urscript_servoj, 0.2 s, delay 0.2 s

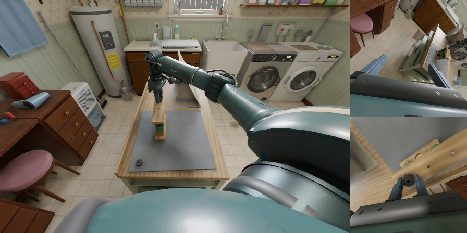R joints 75 29 -64 56 -111 97 163, 605 -264 173, 0 0 -100, -64 77 -1, 30. L joints -15 55 58 123 -83 93 9, 355 413 346, 65 -41 -64, -23 -91 35, 110. Torso joints 481. Base. Head -32 44. Camera 98 -44 573, 61 -38 -70, -54 -84 0
servoj([1.3038, 0.5071, -1.1240, 0.9861, -1.9452, 1.6922, 2.8527]) # right
rq_move(184) # right
servoj([-0.2537, 0.9633, 1.0164, 2.1528, -1.4516, 1.6157, 0.1585]) # left
rq_move(0) # left
set_torso([0.481])
set_base([0.000, 0.000, 0.0000])
set_head([-0.5662, 0.7712])

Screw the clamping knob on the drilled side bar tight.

rq_move(161) # right
set_head([-0.5647, 0.7710])
